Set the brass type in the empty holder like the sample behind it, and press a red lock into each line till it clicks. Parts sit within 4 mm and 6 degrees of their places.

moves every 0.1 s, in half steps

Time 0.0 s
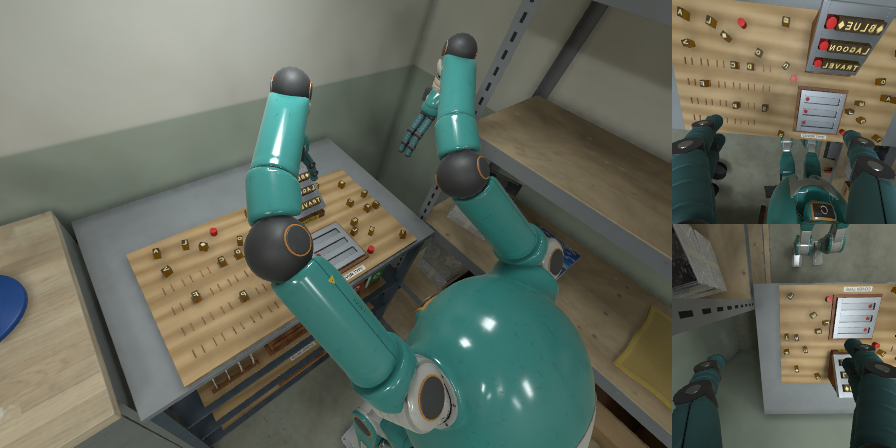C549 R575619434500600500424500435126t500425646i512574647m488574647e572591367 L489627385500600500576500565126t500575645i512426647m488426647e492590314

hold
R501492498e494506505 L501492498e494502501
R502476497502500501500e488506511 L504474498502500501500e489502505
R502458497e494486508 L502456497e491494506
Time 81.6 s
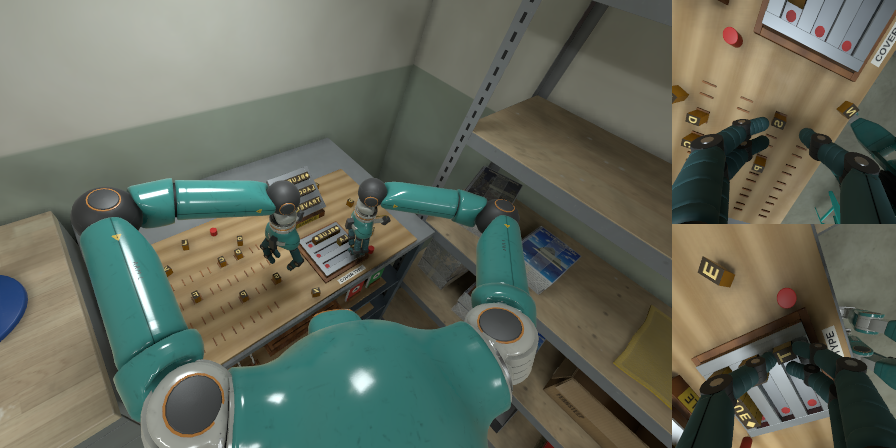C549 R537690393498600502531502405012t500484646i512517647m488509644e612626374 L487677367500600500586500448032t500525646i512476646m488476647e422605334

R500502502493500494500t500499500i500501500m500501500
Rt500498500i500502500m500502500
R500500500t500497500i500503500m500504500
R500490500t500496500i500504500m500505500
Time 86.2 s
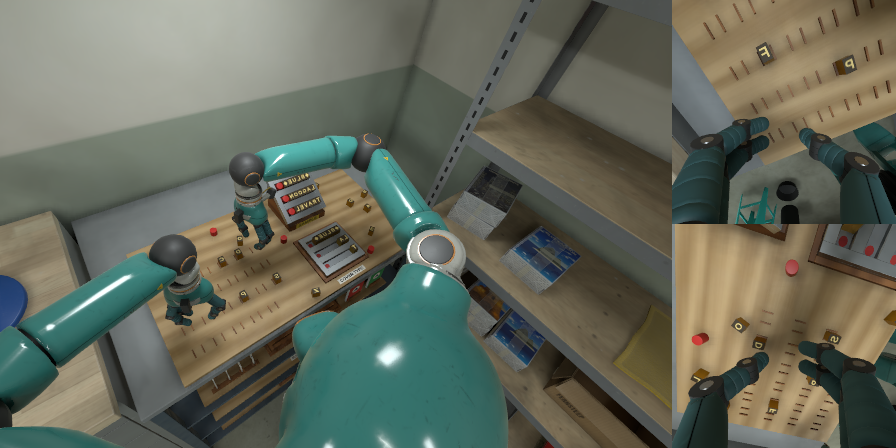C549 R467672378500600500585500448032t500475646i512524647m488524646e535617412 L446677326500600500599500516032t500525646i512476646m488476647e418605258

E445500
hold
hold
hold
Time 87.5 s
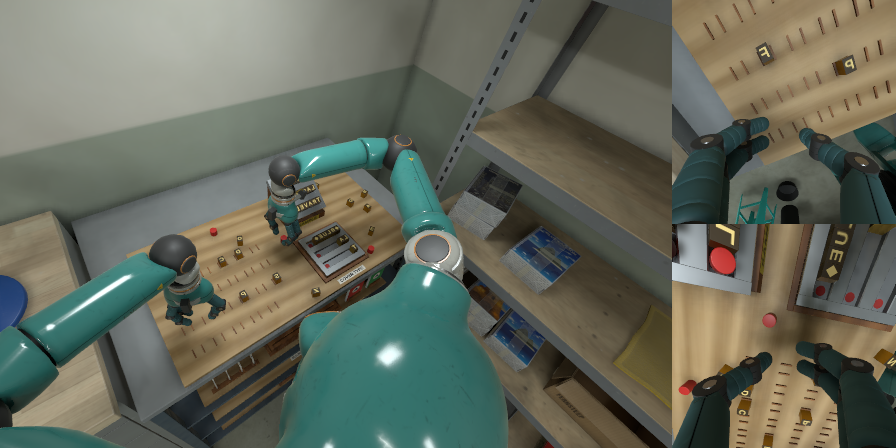C549 R487681391498600499580501441027t500478645i512521646m488522646e556618417 L446677326500600500599500516032t500525646i512476646m488476647e418605258

R592516563498508502500t500499500
R589510566498508502500
R589504568498510502500
R589500568498510500500
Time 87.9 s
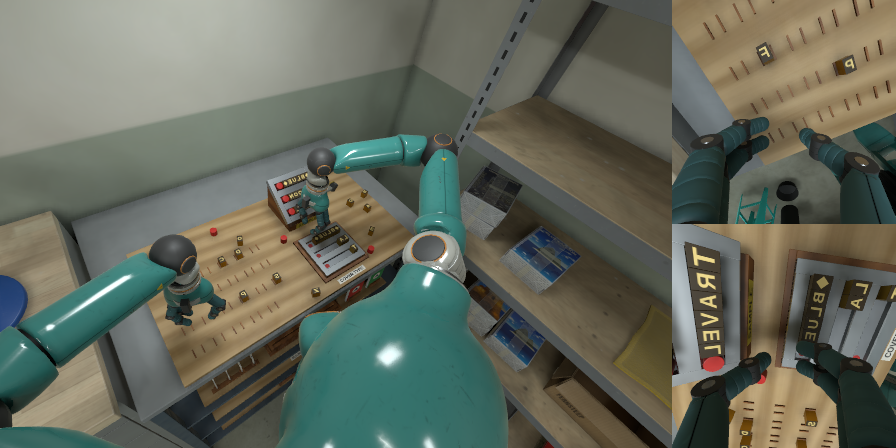C549 R507682406497600497576501435027t500477645i512521647m488521646e580613415 L446677326500600500599500516032t500525646i512476646m488476647e418605258

R589498568500510500500
R588498570500510502500
R584498576498510502500
R572496582498510500500
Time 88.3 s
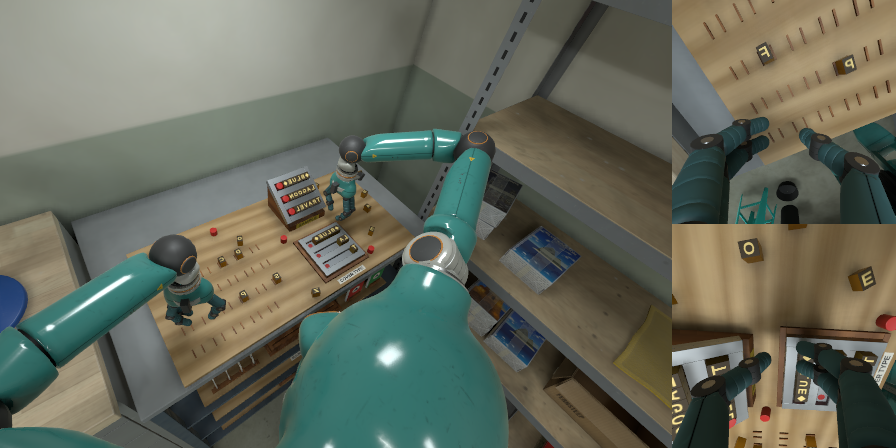C549 R525682422495600496571501429027t500477645i512521647m488521646e597604408 L446677326500600500599500516032t500525646i512476646m488476647e418605258

R539490591498510500500
R501484599498508502500
R467482596500508502500
R444480591500510500500e432536534
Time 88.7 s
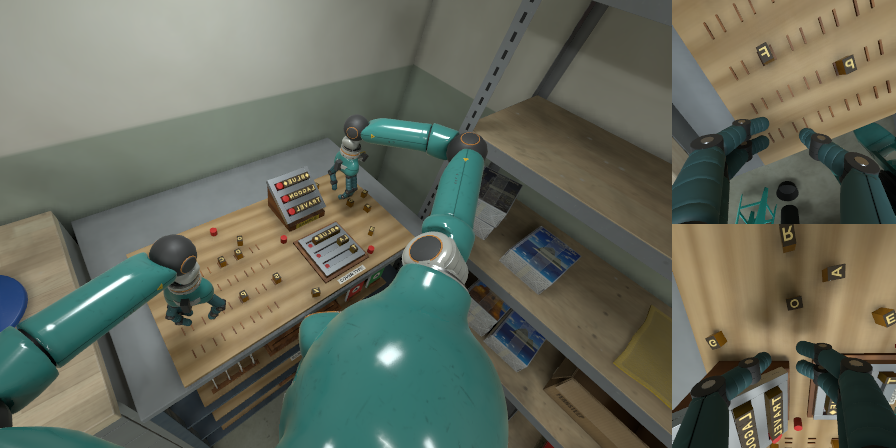C549 R523679443494600495566500425027t500477645i512521647m488521646e594606410 L446677326500600500599500516032t500525646i512476646m488476647e418605258

R432482585498510500500e412536535
R431490582500510502500
R440516572500510502500
R453540556500510500500
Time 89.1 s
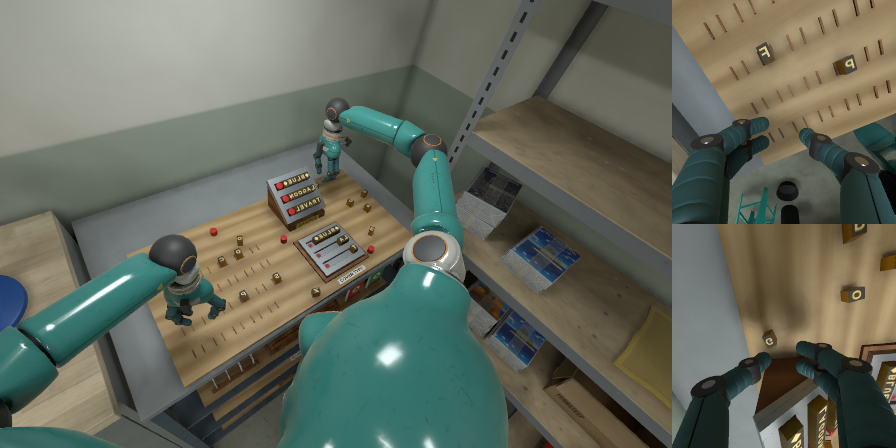C549 R509680460493600493560499420027t500477645i512521647m488521646e574615416 L446677326500600500599500516032t500525646i512476646m488476647e418605258

R473540532500508500500
R490530513500506500500
R499516504502504500500
R500506500
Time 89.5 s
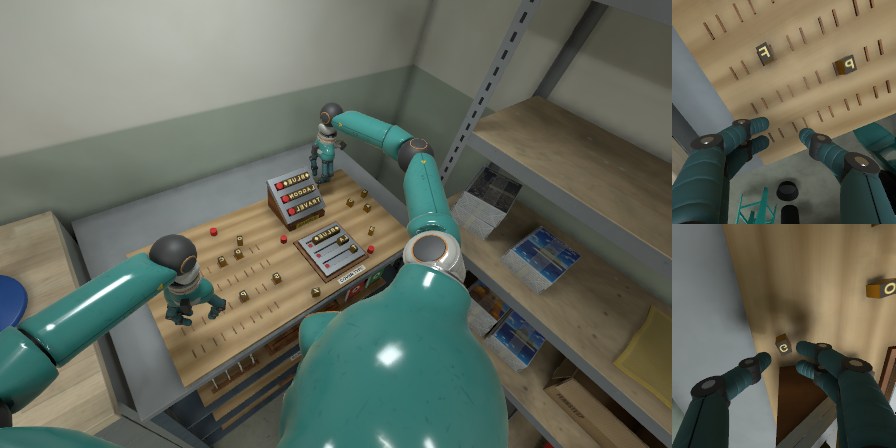C549 R507685463492600494557499418027t500477645i512521647m488521646e568619417 L446677326500600500599500516032t500525646i512476646m488476647e418605258

hold
hold
R496506499
R494510497
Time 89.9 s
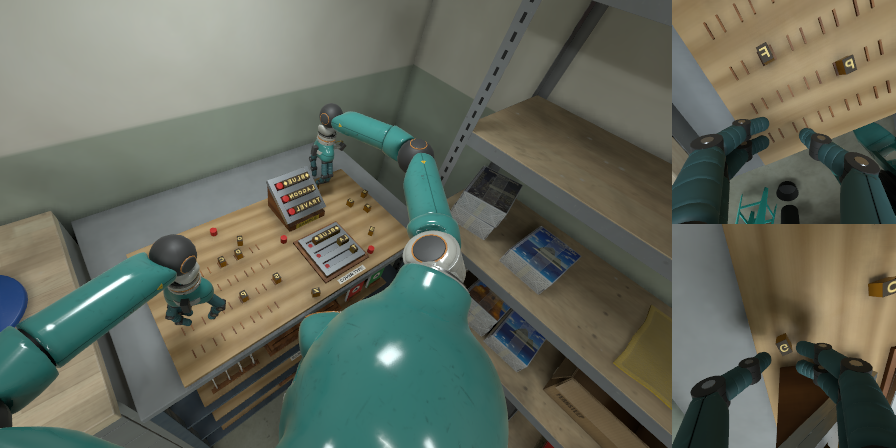C549 R506686462492600494557499418027t500477645i512521647m488521646e568620417 L446677326500600500599500516032t500525646i512476646m488476647e418605258

R493512495
R492514497
R494522497
R496528497t500504500i500495499m500497500
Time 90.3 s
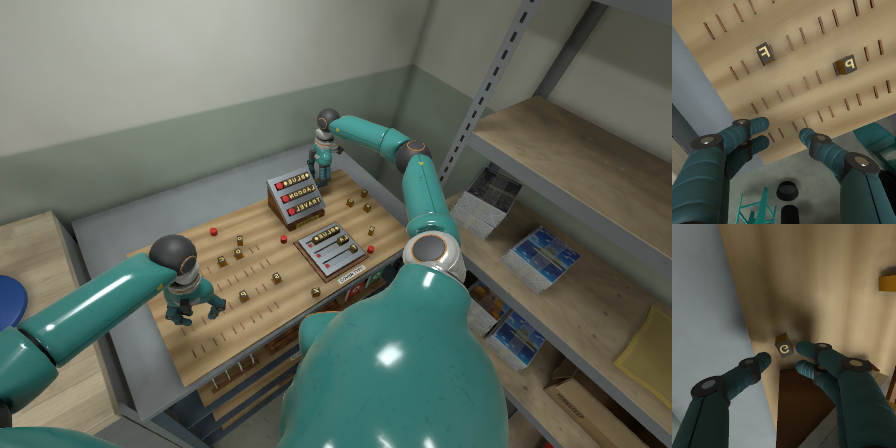C549 R505690462493600494557499418027t500477645i512521647m488521646e567621417 L446677326500600500599500516032t500525646i512476646m488476647e418605258

R496528497t500511500i500494499m500490500
R498522500
R500514500t500505500i500495500m500496500
R500508500t500503500i500496500m500496500
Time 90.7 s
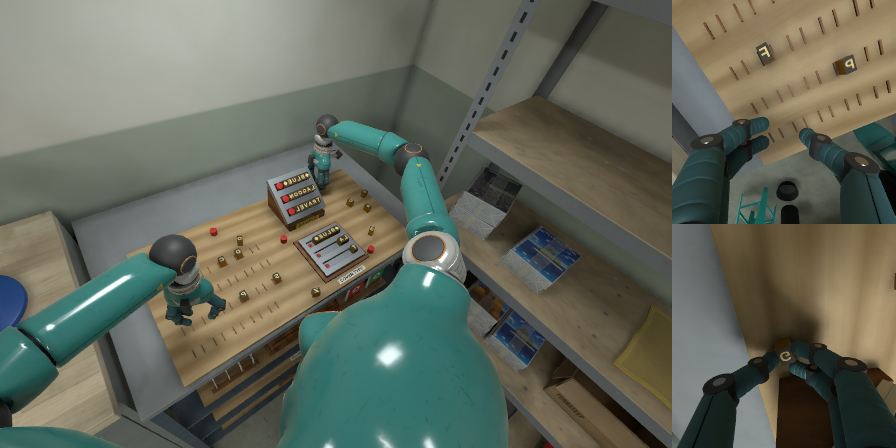C549 R505694461492600494557499418011t500486646i512516647m488513646e566623417 L446677326500600500599500516032t500525646i512476646m488476647e418605258

Rt500501500i500501500m500500501
Rt500504498i500499499m500497499
Rt500508497i500496498m500496498
Rt500509496i500494497m500494497
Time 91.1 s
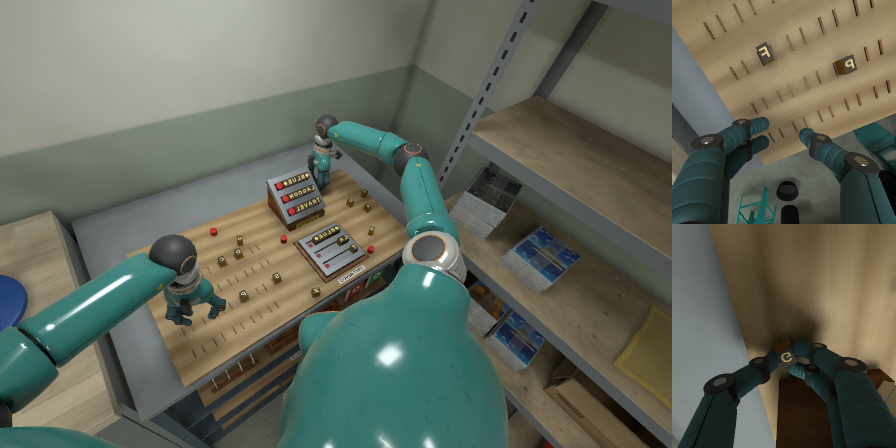C549 R504694461492600494557499418007t500489645i512516646m488510646e566624417 L446677326500600500599500516032t500525646i512476646m488476647e418605258

Rt500507497i500493498
Rt500505498m500498499
Rt500503499i500494498m500499500
R500498500
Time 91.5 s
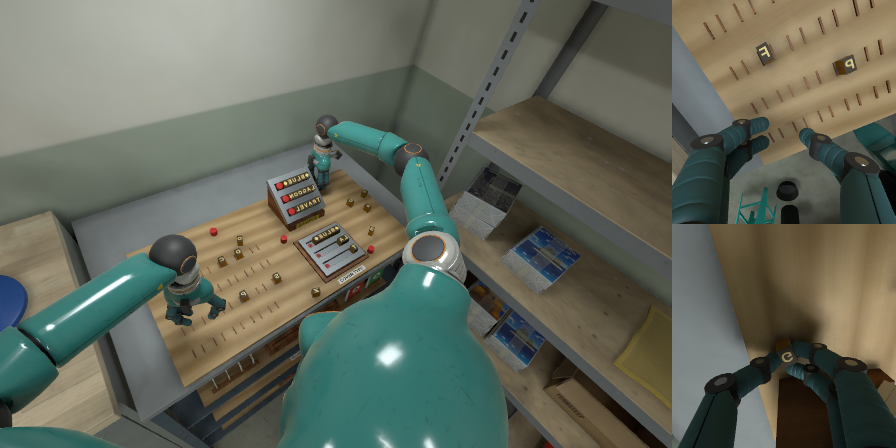C549 R504694461492600494557499418006t500489645i512516646m488509645e566624417 L446677326500600500599500516032t500525646i512476646m488476647e418605258

R500488500
R500474500
R500458500
R508448499
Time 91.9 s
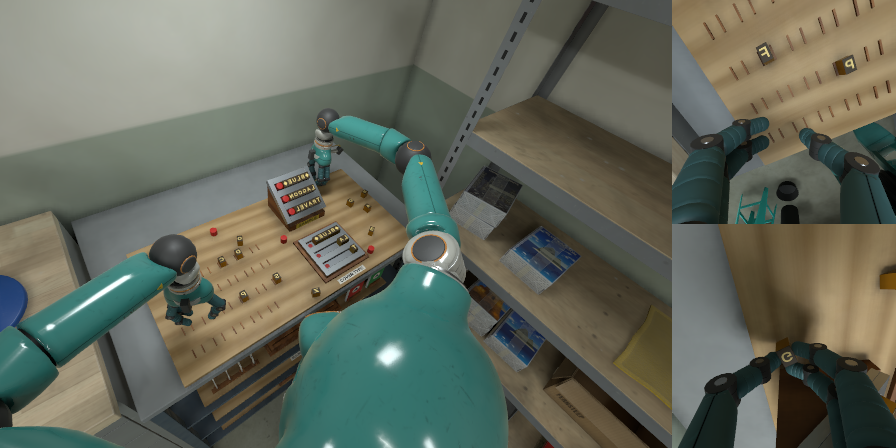C549 R505688461492600494557499418006t500489645i512516646m488509645e567621417 L446677326500600500599500516032t500525646i512476646m488476647e418605258

R538446504t500505498i500493498
R566454504i500492498
R579472476t500506497i500491497m500498499
R578492441
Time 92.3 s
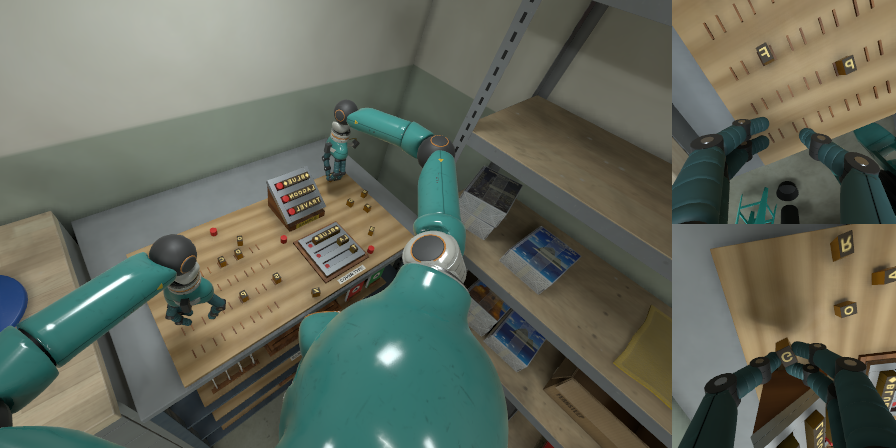C549 R519680458492600494557500418006t500489645i512516646m488509645e579614415 L446677326500600500599500516032t500525646i512476646m488476647e418605258

R573498422
R564498413t500506498
R547500406
R531506404
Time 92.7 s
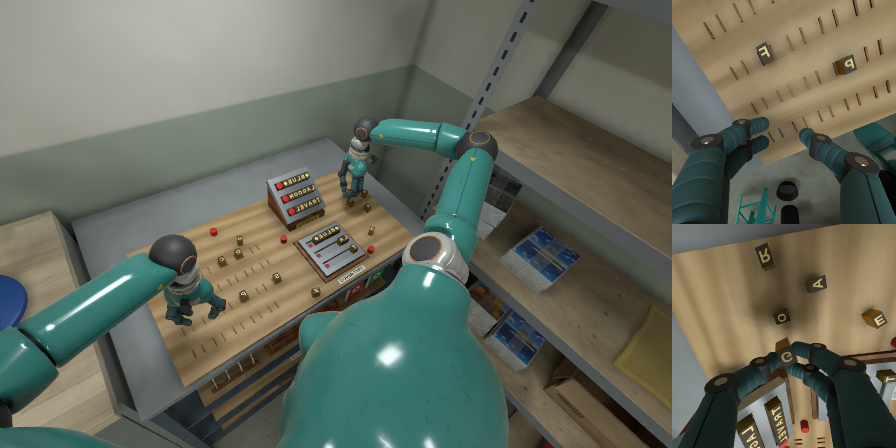C549 R532680438492600495556500417006t500489645i512515646m488509645e599603407 L446677326500600500599500516032t500525646i512476646m488476647e418605258

R513530415
R500554435
R495554465
R496540489t500505498i500492497m500499500
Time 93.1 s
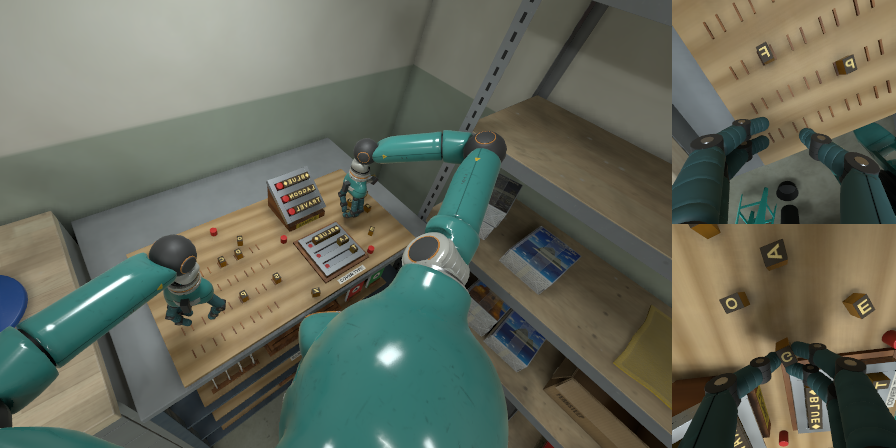C549 R532690427492600494556499417006t500489645i512515646m488509645e602601405 L446677326500600500599500516032t500525646i512476646m488476647e418605258

R498528500t500504498i500493497
R500520502t500504499m500500501
R500514500
R502508500t500503499i500495498
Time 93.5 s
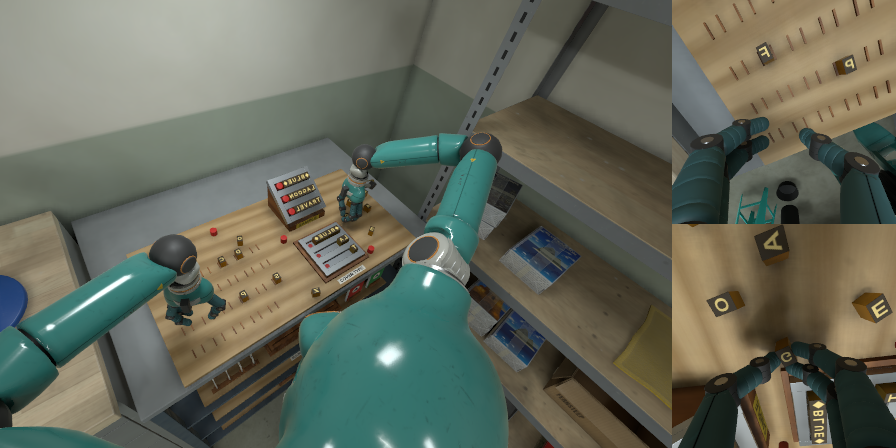C549 R532694427492599493556499417007t500489645i512515646m488509646e601603406 L446677326500600500599500516032t500525646i512476646m488476647e418605258

R502504500t500501499i500498499
Rt500499499i500501500m500501499
Rt500498499i500502500m500502499
Rt500497500i500503500m500504500
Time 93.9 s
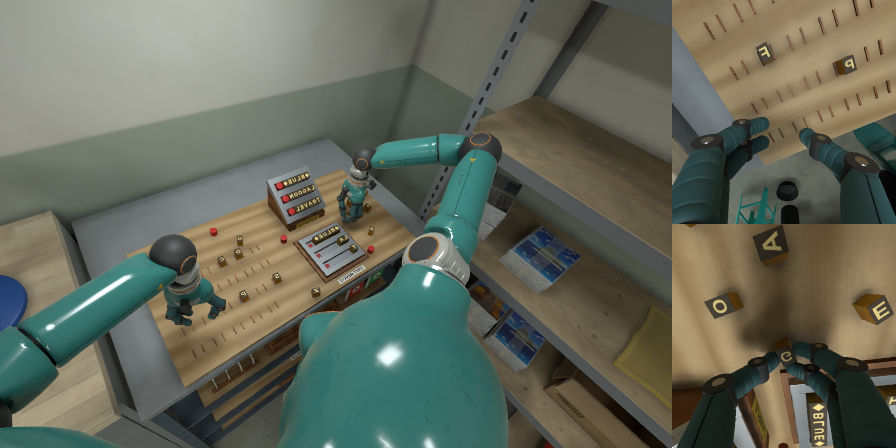C549 R533694427492600494556499417010t500487645i512517646m488510645e601603406 L446677326500600500599500516032t500525646i512476646m488476647e418605258

Rt500496500i500504500m500505500
Rt500493501i500505500m500508501
Ri500502501m500508501
Rt500495500
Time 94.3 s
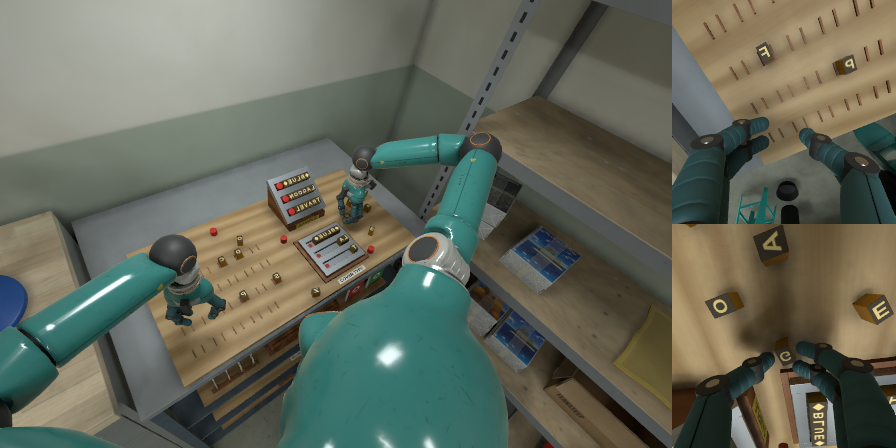C549 R533694427492600494556499417022t500480645i512521647m488518646e601603406 L446677326500600500599500516032t500525646i512476646m488476647e418605258

Ri500499500
hold
Rt500499500m500501500
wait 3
R500490500
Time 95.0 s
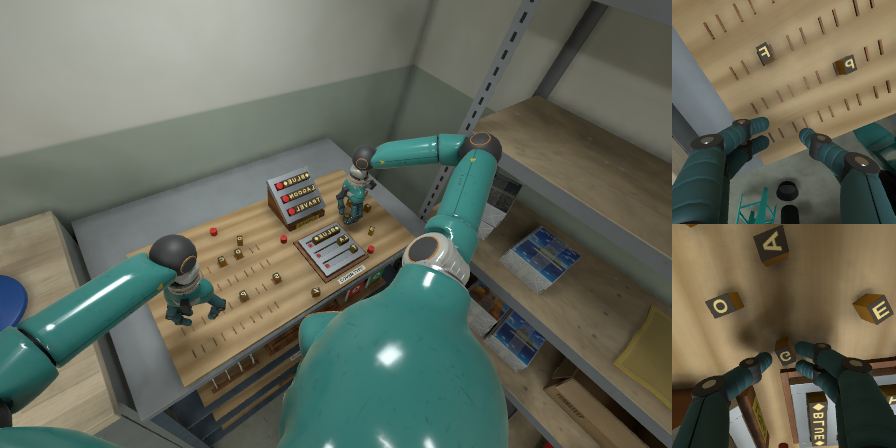C549 R533694427492600494556499417025t500478645i512520647m488520646e601603406 L446677326500600500599500516032t500525646i512476646m488476647e418605258

R500476500t500497500i500504500m500504500
R504460503505500495500
R506454503507500491500
R504470503505500493500
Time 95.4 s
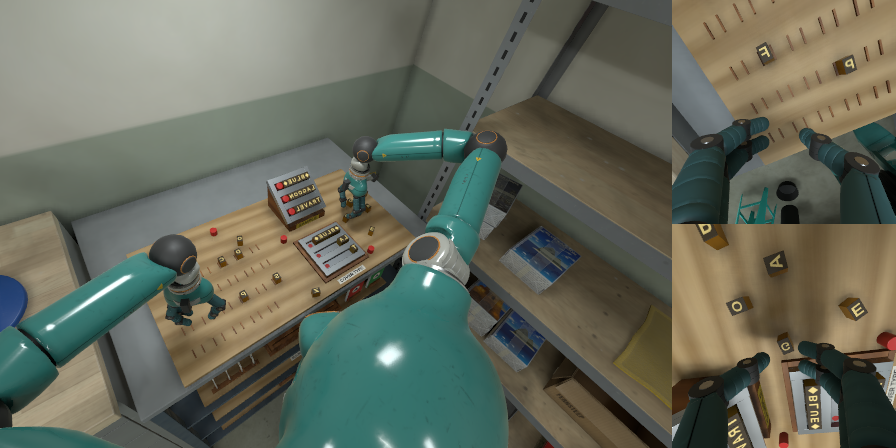C549 R533685427496600497557500417031t500476645i512524647m488524647e602601405 L446677326500600500599500516032t500525646i512476646m488476647e418605258

R502490502
hold
hold
R502502498500518500500
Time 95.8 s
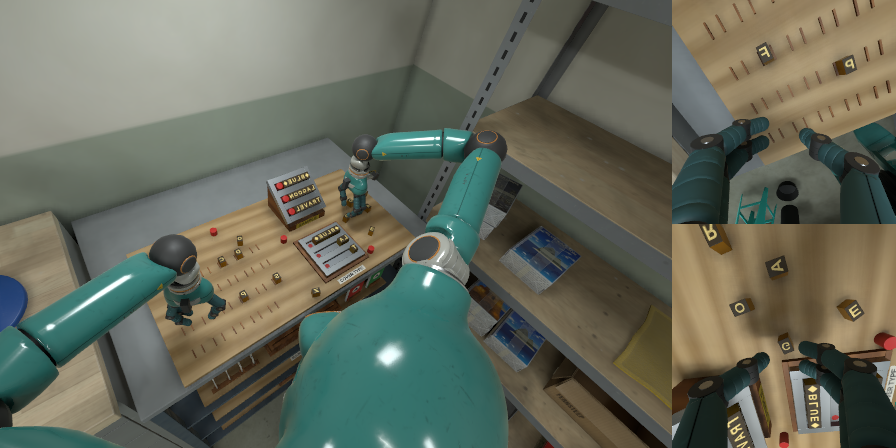C549 R534685428497600498555500416031t500475645i512524647m488524647e602601405 L446677326500600500599500516032t500525646i512476646m488476647e418605258

R502504498500538500500
R504504499500556498500
R504502499501568496500
R504502499500572498500
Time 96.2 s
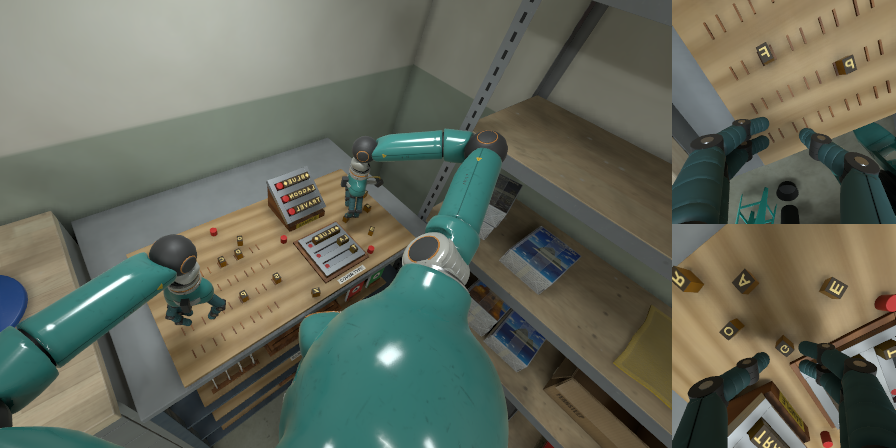C549 R534686427499600499513499401031t500475645i512524647m488524647e602601405 L446677326500600500599500516032t500525646i512476646m488476647e418605258

R504504499500570498500
R504504499500558498500
R502504498500540498500
R502502500500522500500
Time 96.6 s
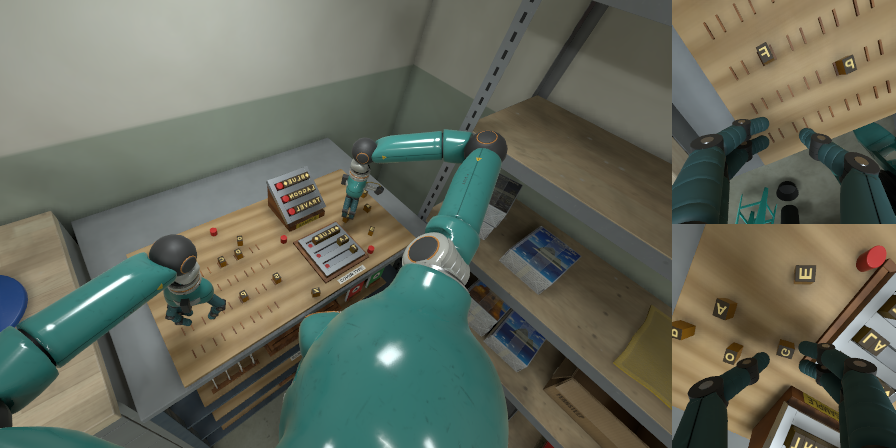C549 R535687427500600500475500403031t500475645i512524647m488524647e602601405 L446677326500600500599500516032t500525646i512476646m488476647e418605258

hold
hold
hold
R500516498500496500500t500508500i500492500m500492500
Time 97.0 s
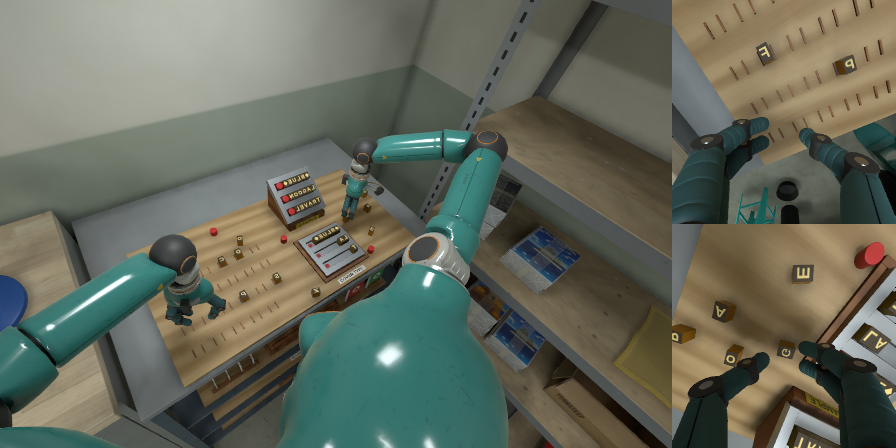C549 R535687427500600500474500403031t500476645i512524647m488524647e602601404 L446677326500600500599500516032t500525646i512476646m488476647e418605258

R501534496500492500500t500501500i500499500m500499500
R500536498t500504499i500496499m500496499
R502526500t500504500i500495500m500495500
R502514500t500504500i500495500m500495500
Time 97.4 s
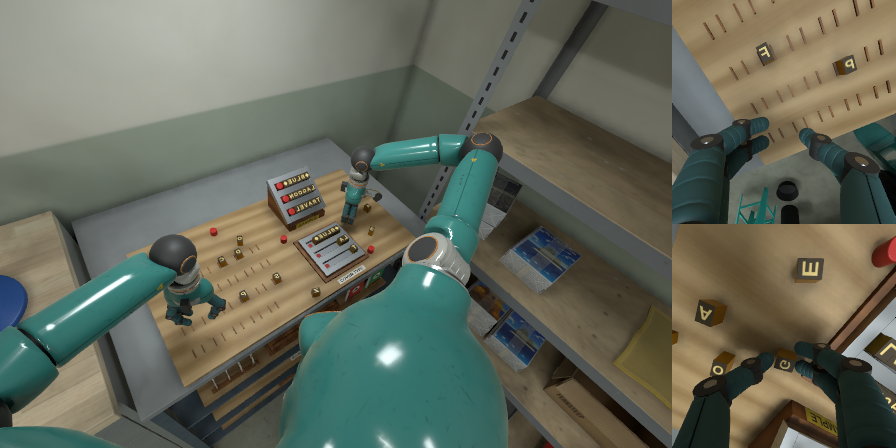C549 R536694427500600499477499403020t500481645i512518646m488519646e601603406 L446677326500600500599500516032t500525646i512476646m488476647e418605258

Rt500503501
Ri500496500m500501500
Rt500502499i500499499m500498499
Rt500506498i500497499m500495499
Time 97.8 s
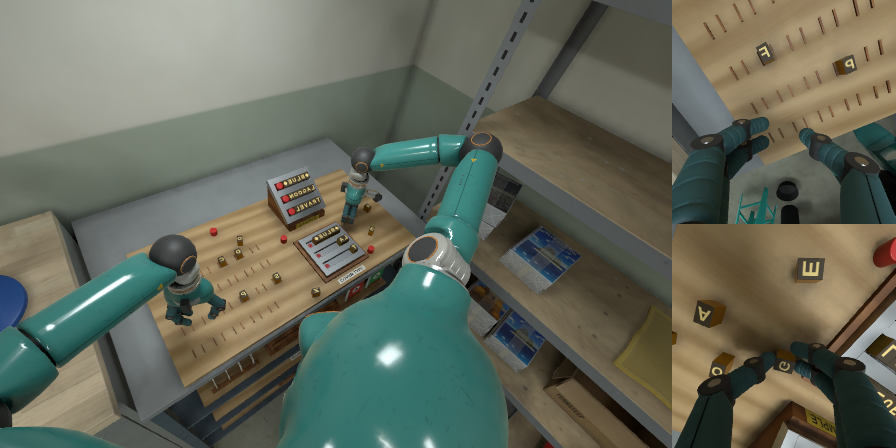C549 R536694427500600500477499403017t500483645i512515646m488518647e601603406 L446677326500600500599500516032t500525646i512476646m488476647e418605258

Rt500508497i500496498m500493498
Rm500493498
R500498500i500496499m500492498
R500488500t500506498
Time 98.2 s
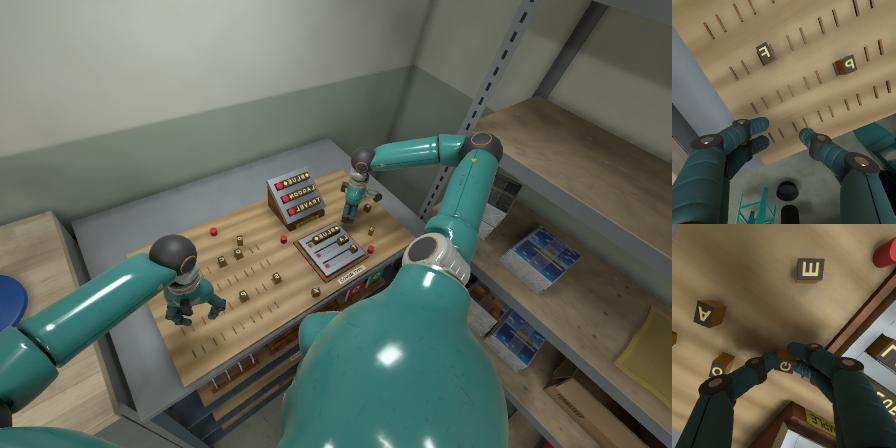C549 R536693427500600499477499403012t500485645i512511645m488518647e601603406 L446677326500600500599500516032t500525646i512476646m488476647e418605258

R498476500m500491497
R498472498t500506498i500498500m500490497
R499474496500496500500
R497476493500476498500
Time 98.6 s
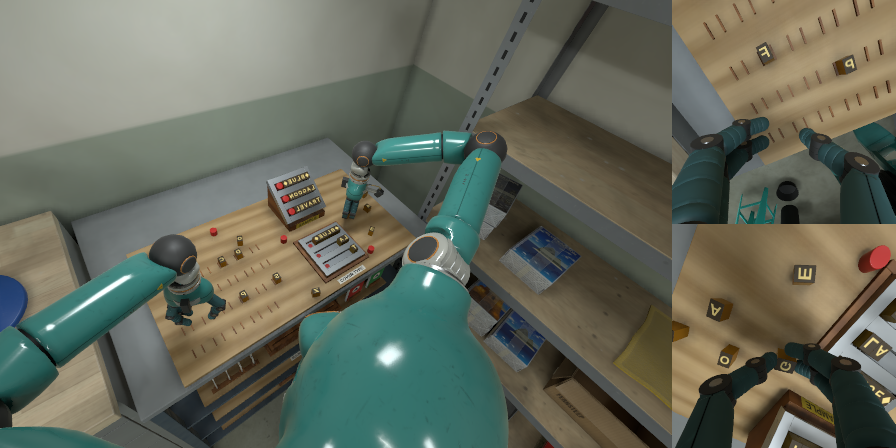C549 R535688426500600500481500402011t500485645i512509645m488517647e602601405 L446677326500600500599500516032t500525646i512476646m488476647e418605258

R496478489498452498500
R494480487496428497500
R493482483496412497500
R491484480496406499500
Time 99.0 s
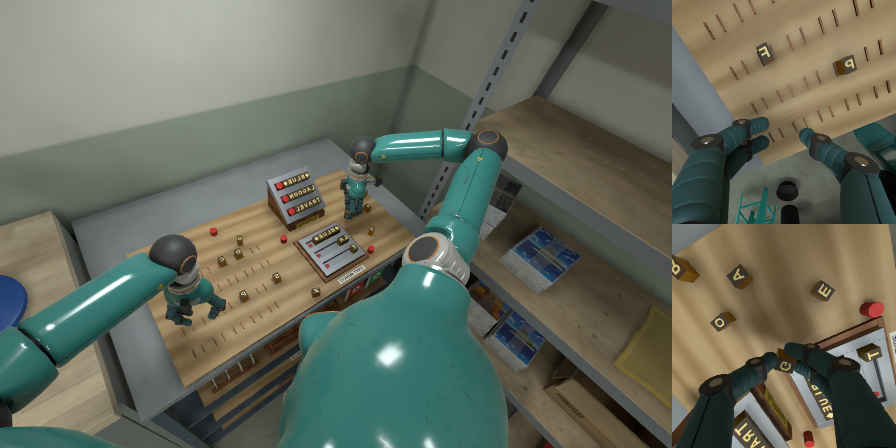C549 R534683423502600498537497407011t500485645i512508645m488517647e602600404 L446677326500600500599500516032t500525646i512476646m488476647e418605258

R491488478496406499500
R491490478496406499500
R489492478496404499500
R489494478494404501500
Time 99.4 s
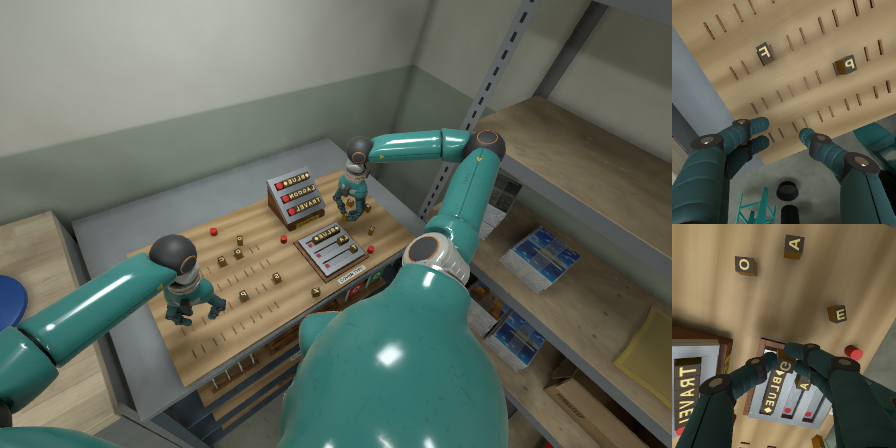C549 R532681418503600496589496456011t500485645i512508645m488517647e601601405 L446677326500600500599500516032t500525646i512476646m488476647e418605258

R489496476494406501500
R489498476494406501500
R491498476494404501500
R491498476493404503500e489500504
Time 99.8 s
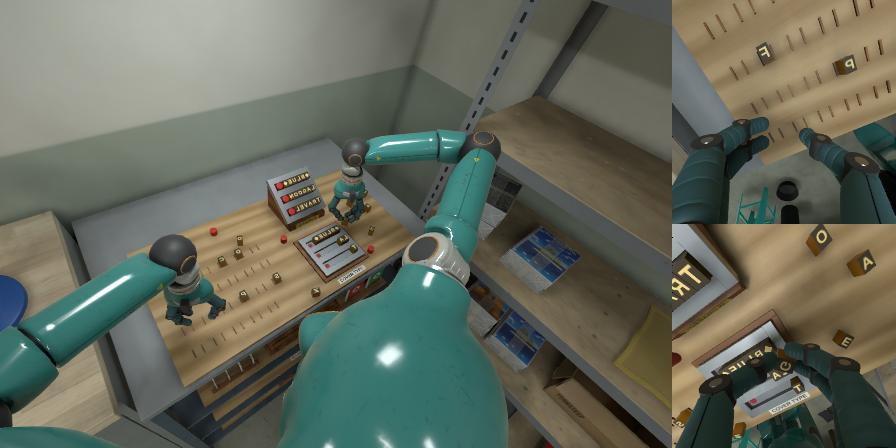C549 R530681413505600494596497526011t500485645i512508645m488517647e600602406 L446677326500600500599500516032t500525646i512476646m488476647e418605258

R489500476491406503500
R488500476491406505500
R489502476491406505500
R491500476493406505500
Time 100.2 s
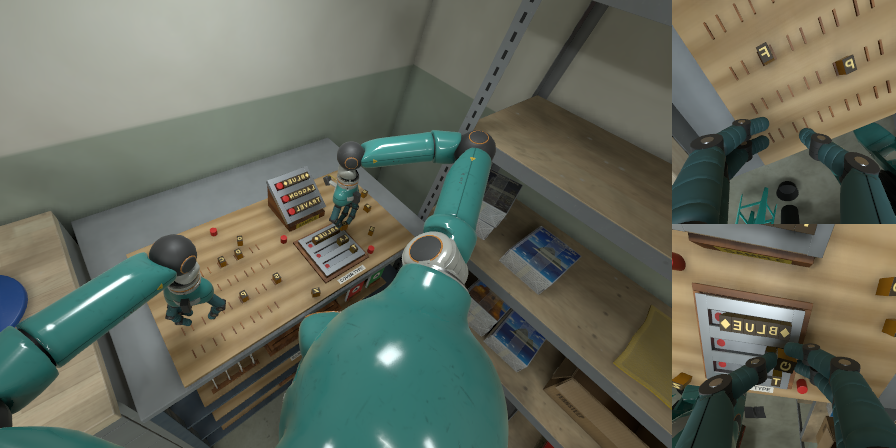C549 R528681407506599492555504583011t500485645i512508645m488517647e597603408 L446677326500600500599500516032t500525646i512476646m488476647e418605258

R491500476491406505500
R489500476491406505500
R489502476491406507500
R489502476491404507500m500489496
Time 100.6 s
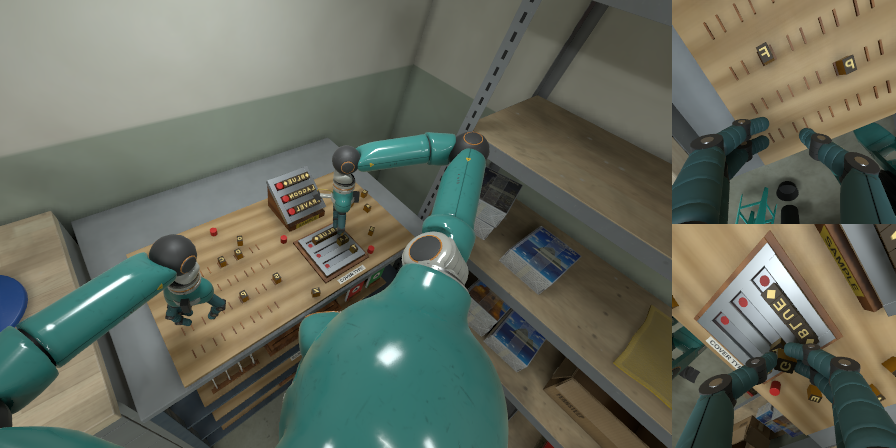C549 R526681402508599490486511598011t500485645i512508644m488517647e595605409 L446677326500600500599500516032t500525646i512476646m488476647e418605258

R489502476489404506500e485506508
R489502476489406508500e487504506
R489502476489410508500e487506506
R491508478491426507500
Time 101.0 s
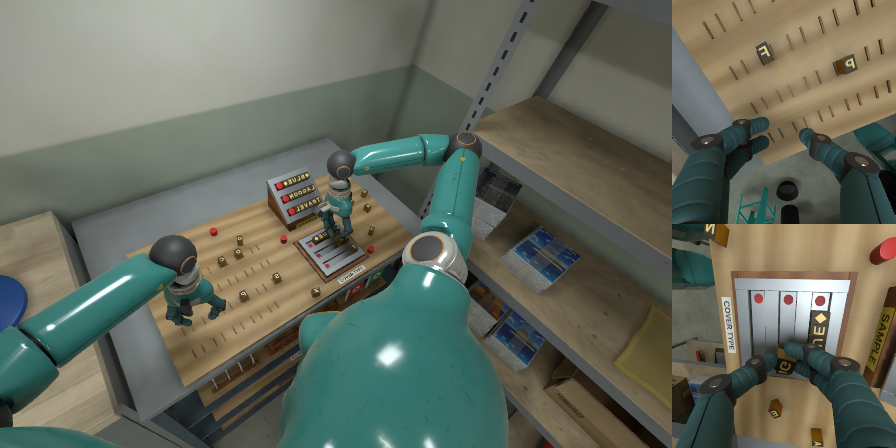C549 R524682397509599487426515565011t500485645i512508644m488517647e592607411 L446677326500600500599500516032t500525646i512476646m488476647e418605258

R491508482495448505500
R496514487498472502500
R499514496
R500510500
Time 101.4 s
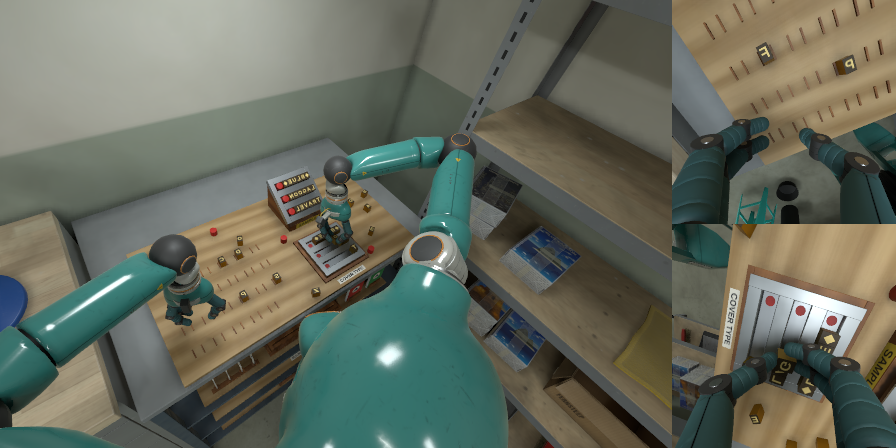C549 R523684394510599488415515550011t500485645i512508644m488517647e590609412 L446677326500600500599500516032t500525646i512476646m488476647e418605258

hold
hold
hold
R504508503500498500500
R508516503500496500500
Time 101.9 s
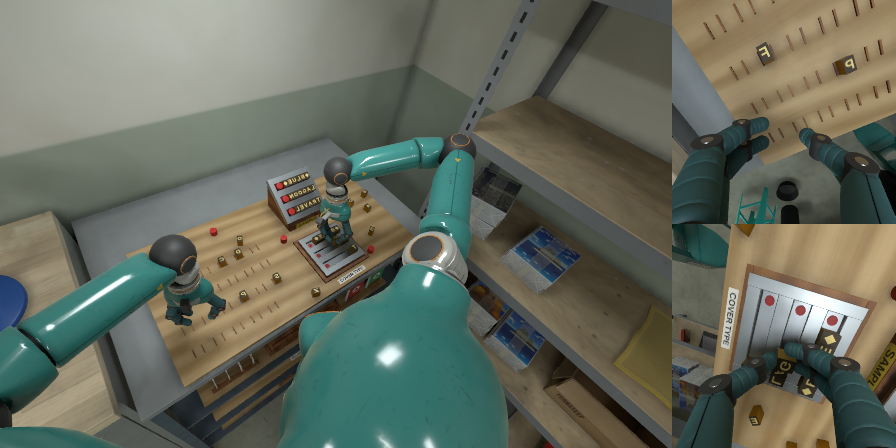C549 R523685395510599488415515550011t500485645i512508644m488517647e590610412 L446677326500600500599500516032t500525646i512476646m488476647e418605258

R506516503
R500514502
R497512504
R497510504
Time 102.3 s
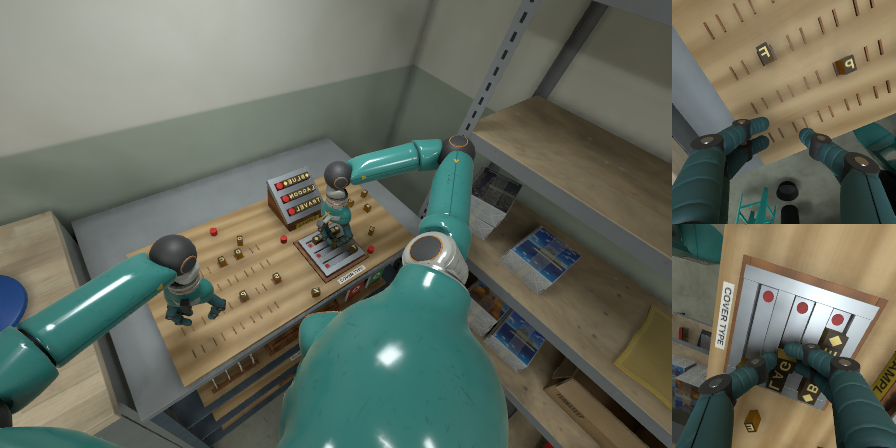C549 R524689395510599488414515549011t500485645i512508644m488517647e590611412 L446677326500600500599500516032t500525646i512476646m488476647e418605258

R502508502505500505500
R506508501511500510500
R510506500515500510500
R510506500515500510500t500506498m500493498
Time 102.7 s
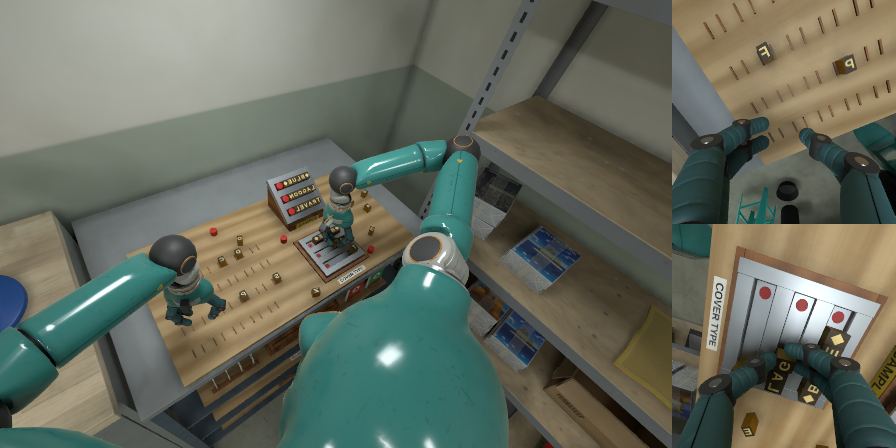C549 R525690395505600495414507550011t500484645i512508645m488517647e593609411 L446677326500600500599500516032t500525646i512476646m488476647e418605258

R504504499511500510500t500502499m500497499
R502502498505500505500t500499500i500501500m500501500
Rt500497500i500502500m500502500
R500498500t500496500i500504500m500503500
